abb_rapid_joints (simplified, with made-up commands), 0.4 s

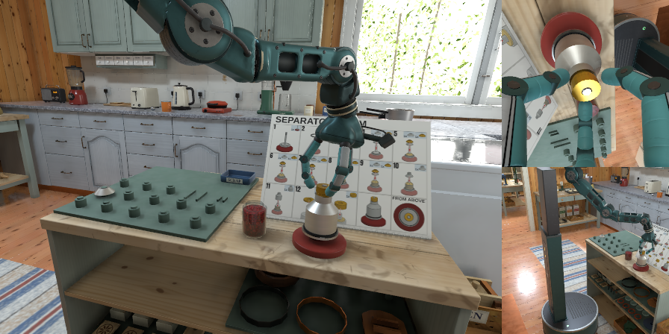R joints 41 40 51 3 -64 171, 475 -357 141, -20 13 -97, -81 53 24, 43, tips 0 -29 152, 26 15 152, -26 15 153. Torso joints 800. Base. Camera -102 -421 340, 89 37 -28, 39 -92 3
MoveAbsJ [41.1,40.3,50.5,3.3,-64.4,171.4], v10, fine, tool0;
g_MoveTo 42.7;
Set_thumb [0.0,-29.4,152.2];
Set_index [25.8,14.9,152.4];
Set_middle [-25.8,14.9,152.8];
Set_torso [799.7];
Set_base [0.0,0.0,0.0];

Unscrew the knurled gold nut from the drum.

MoveAbsJ [41.1,40.0,50.9,3.3,-64.6,171.4], v10, fine, tool0;
g_MoveTo 37.5;
Set_thumb [0.0,-25.4,152.2];
Set_index [21.8,12.9,152.4];
Set_middle [-20.8,11.9,152.8];
